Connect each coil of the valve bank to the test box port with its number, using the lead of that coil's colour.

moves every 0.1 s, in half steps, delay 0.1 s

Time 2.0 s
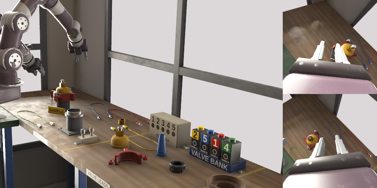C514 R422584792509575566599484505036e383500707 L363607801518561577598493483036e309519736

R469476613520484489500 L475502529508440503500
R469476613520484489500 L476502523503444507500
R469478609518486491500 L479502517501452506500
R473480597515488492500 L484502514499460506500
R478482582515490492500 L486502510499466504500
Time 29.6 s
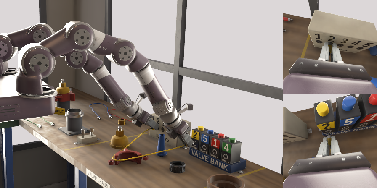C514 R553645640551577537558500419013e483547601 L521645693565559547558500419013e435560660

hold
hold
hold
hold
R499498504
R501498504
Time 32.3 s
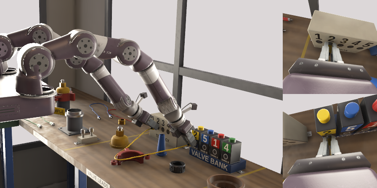C514 R556646643550579536558500419013e487547604 L521645693565559547558500419013e435561660

R494496499 L492494497
R494496499 L492492497
hold
hold
L494496499
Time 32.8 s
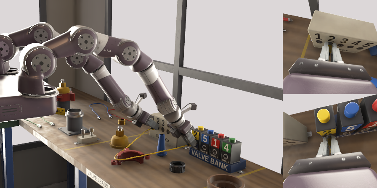C514 R556646643550578536558500419013e485547603 L521645693566559547558500419013e435560659

hold
hold
hold
L496496499
hold
hold
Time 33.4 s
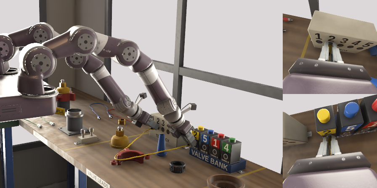C514 R556646643551578536558500419013e485547603 L521645693566558547558500419013e435560659

hold
R492496497500500500512 L496496499500500500512
hold
hold
R496498501 L496500501
hold
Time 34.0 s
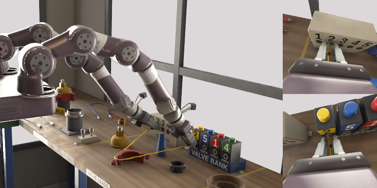C514 R556645642551578536558500419025e485547603 L521644693566558547558500419025e435560659

hold
R496494499 L494492497
R492486497 L482470487
R489478494 L469446477500502500500
R487470492 L456424467500504500500
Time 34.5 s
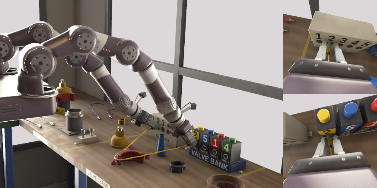C514 R556645642551578536558500419025e485546603 L520642692566558547558500419025e434557659

R483466491 L445414463502506500500
R481458489 L433420462508514503500
R478454487 L430436465519522511500
R474450484 L443458475541538522500
R470452485 L460474484558552529500
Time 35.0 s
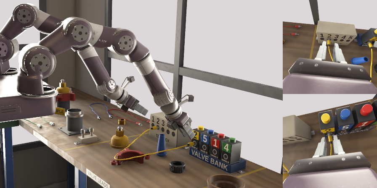C514 R552635640551578536558500419025e482536601 L505623683569557544549507413025e424534654

R463454490 L466480485568560532500
R456458497500498500500 L466478485570560531500
R449464504500492498500 L464478484568560530500
R444470512501486494500 L464478484569560529500
R441476515501482492500 L464482484569558527500
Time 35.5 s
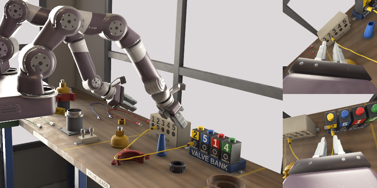C514 R542624638551577538560500420025e473524598 L496617678577552538492566425025e418526654

R440478519501478490500 L464482484571560527500
R440482521501476490500 L464482484573560525500
R440482523502476488500 L464482482573560523500
R440484525504476488500 L462482482572560521500
R442486524503476490500 L460482482570558521500
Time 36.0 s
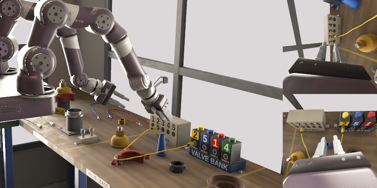C514 R527618643550572548574494433025e462520596 L486612674584548526451587498025e412520656

R440486523501476490500 L461482480572560519500
R440486523501476490500 L461482480572562517500
R442486526502476488500 L459482480573564515500
R440486525502476488500 L459482480571564513500
R440486523503476490500 L458482482570564508500
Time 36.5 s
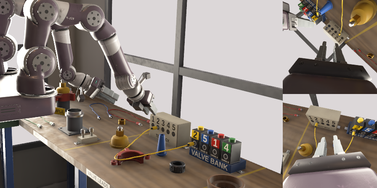C514 R512615650545567559586486450025e454518595 L475607669587549509462554575025e405513660

R440486521503476490500 L457480479570566506500
R444486522503478490500 L455480479570568504500
R446486520501480490500 L455482479568568502500
R449488519501480492500 L453482477565570498500
R453488517503480492500 L451480476563572495500
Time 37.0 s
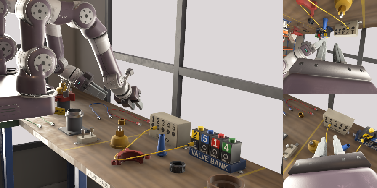C514 R498611656538561569592478468025e447516595 L464603664584553488518493598025e396506663

R457490516503482492500 L451478476560574491500
R464492513501486494500 L453480477554572488500
R468492511501488494500 L457482477547566485500
R473492508501490496500 L464484482539556486500
R479494507503492496500 L472488486528544488500
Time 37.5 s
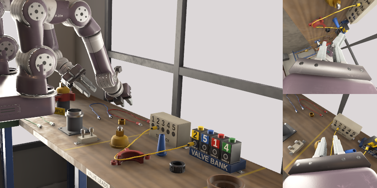C514 R487609660532558575594472482025e443515595 L451598658575557465566445552025e387500665

R483496506502494498500 L481492491518532491500
R491496503500496498500 L490496497509516495500
hold
L500498498
hold
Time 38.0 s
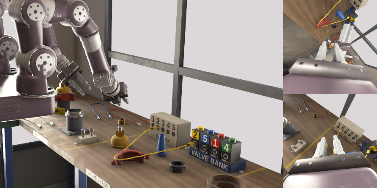C514 R484608662529557577594470486025e442514595 L446596656569557456571434526025e385499666

hold
L498498500
R498500498
R499500496
R499498496
hold
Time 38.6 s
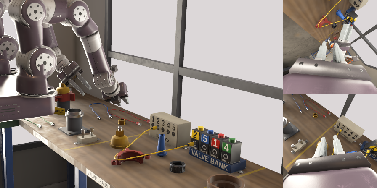C514 R484608661529557577594470486025e442515595 L446596656569557456571434526025e385499666

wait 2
B498500500
B493500500
B491500500
B495501501
B500508504
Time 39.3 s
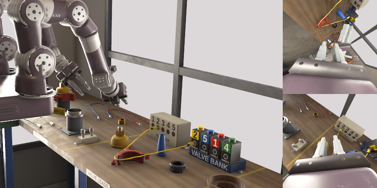C514 R482608660529557577594471486025e440514593 L445596655569558456571435526025e383499665

B502518508
B504530513
B505541518
B505550522
B504558526
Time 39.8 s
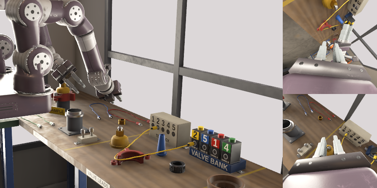C514 R475608674526557578595471489025e435514606 L438596667570558459570435528025e375499676

B505563528
B505565529
B506566530
B505564529
B505560527
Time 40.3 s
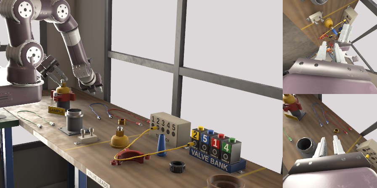C514 R449608713518557580596470499025e417514641 L412596702575558466567435536025e350499704

B505555525
B505547521
B504539517
B502527512
B501516508
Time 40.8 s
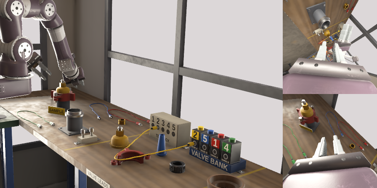C514 R424608744512557581595470508025e399514668 L389596730577557473563434541025e327499725

B503506503
B511499501
B523497501
B537497503
B548497504
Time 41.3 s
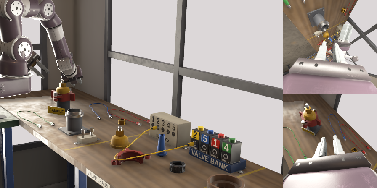C514 R423607749510557582595470509025e400514676 L388595734578557474562434542025e327499731

B555496504
B559496505
B559496505
B555496504
B547496504
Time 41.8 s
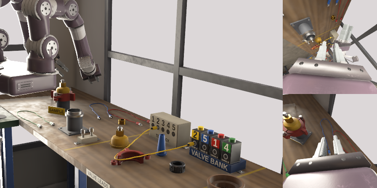C514 R444608773509557582595471511025e420514697 L409596757578558475562435543025e346499751

B536497503
B523498502
hold
hold
hold
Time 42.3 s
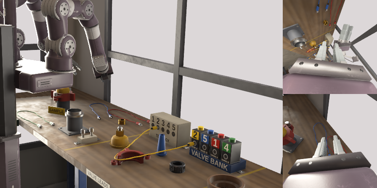C514 R455608785508557582595471512025e432514709 L421596770578558476562435544025e358499762

hold
hold
hold
hold
hold
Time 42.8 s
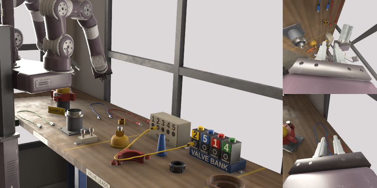C514 R455608785508557582595471511025e432514709 L420596769578558476562435544025e358499763

hold
hold
R500510502494496515511
R501524504483492532500
R504538503465488543500
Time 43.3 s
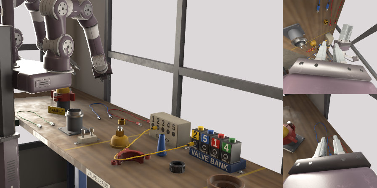C514 R454609785505558581596475513034e433514710 L420596769578557476561434544025e358499763

R504544501451484545500
R507550495438484535500
R509548493432484520500
R513548492430486497500
R520548491431486477500
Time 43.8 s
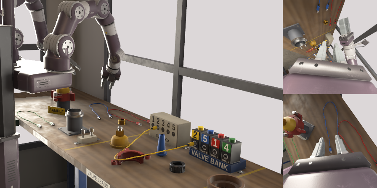C514 R456621785471584545595518526036e450513729 L420596769578558476562435544025e358499763

R525544494443490461500
R528538500461494452500
R523532506480496461500
R517532509493498479500
R509524505499500492500
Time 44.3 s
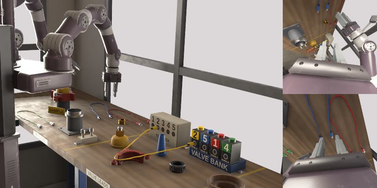C514 R462633784496600501596503527036e445521744 L420596769578557476562434544025e358499762

R504510501
hold
hold
R498498498500500500500
hold
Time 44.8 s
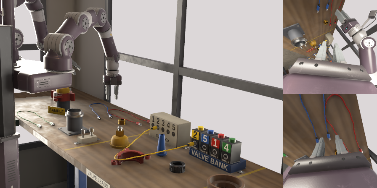C514 R464636785500600500596500527036e445524746 L420596769578557476562435544025e358499763

hold
R499514492
R498532484
R497550477
R498560473
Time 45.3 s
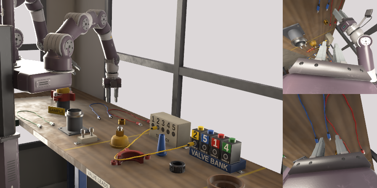C514 R464641783500600500596500527036e446526746 L420596769578557476562434544025e358499763

R498562473
R497556477
R497548481
R498540488
R499530494
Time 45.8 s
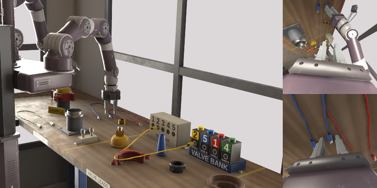C514 R463656777500600500596500528036e448537748 L420596769578558476562435544025e358499763

R500520498
R500510498
hold
hold
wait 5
R498498500500498500464 L498498498500500500511
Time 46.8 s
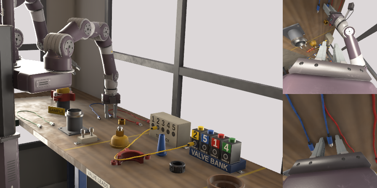C514 R463660777500600500596500527036e448541748 L420596769578557476562435544025e358499763

hold
hold
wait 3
R500496498
R500488498
R500480498 L504502499506498499500
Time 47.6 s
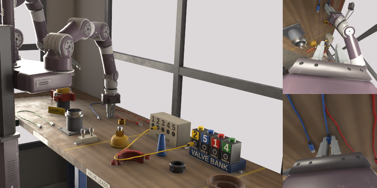C514 R463660777500600500596500528014e448541748 L420596769578557476562435544036e358499763

R498472498 L510508501517496496500e505504493
R498468498 L519516505531496497500e514506488
R500462498 L531524509543496498500e523512483
R509460497498496500500 L541534512554494504500e534516475
R519456495498490500500 L548544515565494514500e549520469
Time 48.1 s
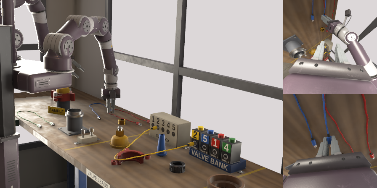C514 R463652777500600500596500529014e448534747 L426601771580559493559424527036e360501760

R531460495500486500500 L552552516558496531500e567516474
R544466492500484500500 L555560512539498548500e584510482
R552474492500484500500e518492491 L550560505513498561500e588506493
R552480490500484500500e514500488 L539556498488496565500e584508507
R550484491500486500500e526500486 L527548492474494565500e543506509
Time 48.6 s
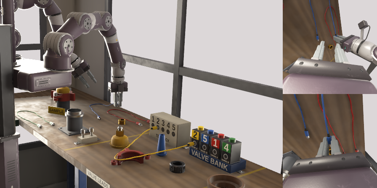C514 R474643775500600500591500541014e452528743 L439616774552584517584446504036e379505755

R546484493500488500500 L521544495472492565500
R540488492498488500500 L517548496470490562500
R535488495500490498500e511508496 L519554495464488549500e594570545
R531492495500492498500 L517558492465488529500
R527492496500492500500 L511560494473490506500
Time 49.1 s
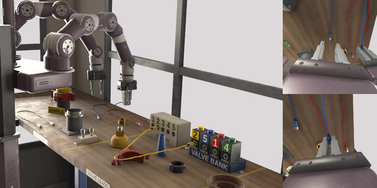C514 R485640773500600500586500551014e458528739 L446630773502600493598499519036e400517761

R519492493500494500500 L503554496485492494500
R513490496500496498500 L496544497495496493500
R509494497 L492530497
R504496499500498500500 L496514499
hold
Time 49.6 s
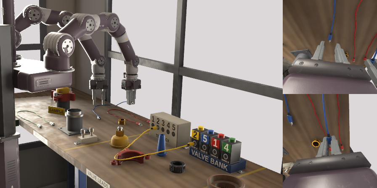C514 R490639772500600500584500555014e461529737 L448641772504599483597500523036e405530766

R498498500
hold
hold
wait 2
L498516498
L499534494500498500500
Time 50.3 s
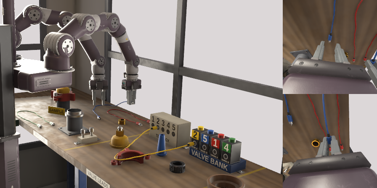C514 R490639772500600500583500555014e461529737 L448642772504599483597500523036e405530766

L499550492
L499554492500496498500
L499552492
L499542492
L499532494
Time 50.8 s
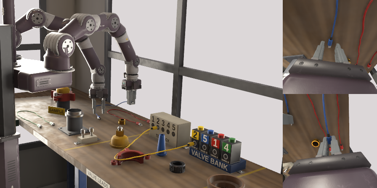C514 R490639772500600500583500555014e461529737 L448654770504599483597500525036e408540766

L499522496
L498510498
hold
hold
hold
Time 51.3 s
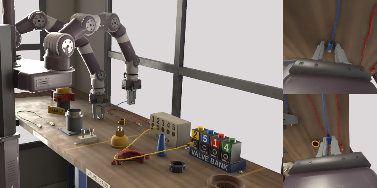C514 R490639772500600500583500555014e461529737 L448660769504599483597500525036e409545766

hold
L498498500500500500464
hold
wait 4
R498490498 L498488502
R501474494500502500500 L497470504
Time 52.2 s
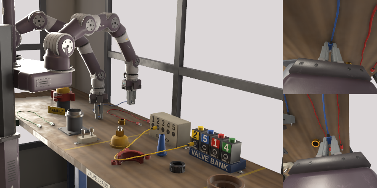C514 R490639772500600500583500555014e461529737 L448660769504599483597500525014e409545766

R503454490500500498500 L495448509500496500500
R508438489503494496500 L494426513504490503500
R510426489507478491500 L491406519509476505500
R512420490513458484500 L490392525519458507500
R514420490516448476500 L492388527522444499500
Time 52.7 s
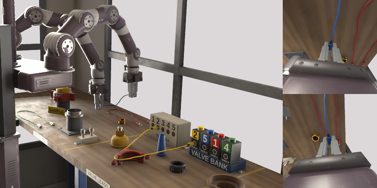C514 R493627770503600503579495561014e459518733 L448644773505599487594500534014e406531766

R516418490519446470500 L498386526520438485500
R516418490517446466500 L500388524515438470500
R518420491516448462500 L502394525508442459500
R520422489512450459500 L502398527503444454500
R522420487511452455500 L502396529499444453500
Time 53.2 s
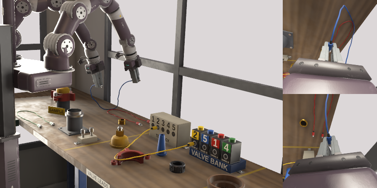C514 R497605768524594525536467587014e451499720 L448615780525596508561478576014e391505760

R522420485507456451500 L499398532495446451500
R528420478504458448500e472462455 L498400538495448451500e413476475
R530424474500464449500e482464461 L495408544493452452500e407506470
R528434474497472451500e485474467 L493422545492458456500e425512477
R528442474497476453500e486482470 L493430549492460456500e457490489
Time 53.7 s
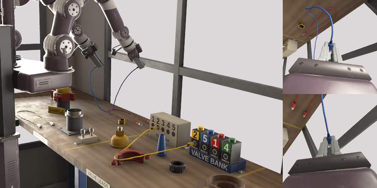C514 R504585763548575545481459589014e443487708 L448589789557578525503468595014e369496754

R535442469493478450500e486488470 L491430557491460454500e479472503
R538440463490480448500e491494482 L488430565487456452500e489468508
R534444465485484453500e488492474 L486436567488458456500e493474509
R529448468484486459500e488496484 L483442560488464462500e499478510
R522460473486490470500 L485456546490472470500
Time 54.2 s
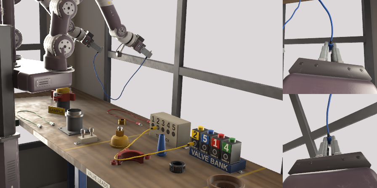C514 R513569755567553551449483584014e440483700 L447570805572555543457486589014e362491754

R515470480489494478500 L489466535493480479500
R506484489494496489500 L493482519496490487500
L497492506499496496500
hold
hold
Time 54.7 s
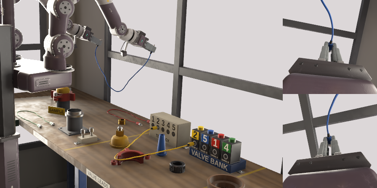C514 R517563751572546551442500582014e438482697 L445563813573546551443501582014e361489755

hold
hold
hold
hold
hold
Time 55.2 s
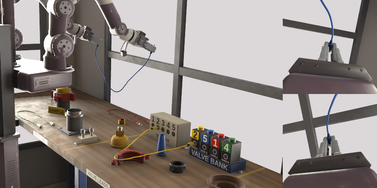C514 R517563751572546551442500582014e438482697 L445563813573546551442500582014e361489755

B498500500
B489500500
B476500500
R491494493500500498500 B463500500
R488490488 B452500500
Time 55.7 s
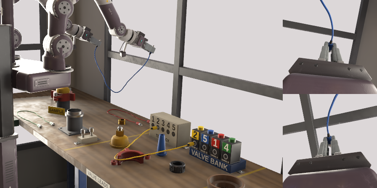C514 R515564748572547551442500582014e435482693 L443564810573546551443500582014e357489751

B444500500
L496496497 B439500500
B437500500
B437500500
B441500500
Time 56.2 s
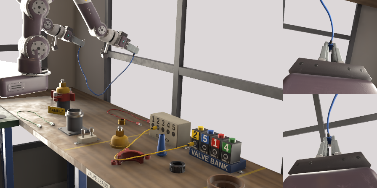C514 R494563724573546551442500582014e416482671 L422563786573546551443500582014e338489728

B449500500
B458500500
B468500500
B481500500
B494499500
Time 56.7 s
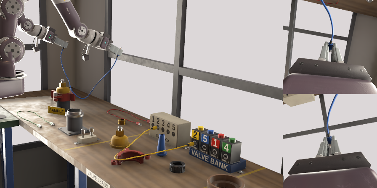C514 R476562704573545551442500582014e399482651 L405562765573545551442500582014e321489709

B500494500
B501487500
B500479500
B500471501
B499463501
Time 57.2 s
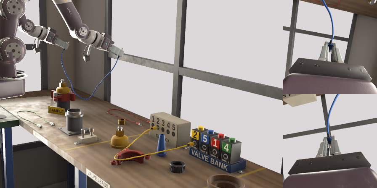C514 R480563702573546551442501582014e402482647 L408564764573546551443501582014e324489704

B499458501
B499451500
B499446501
B499441501
B499436501
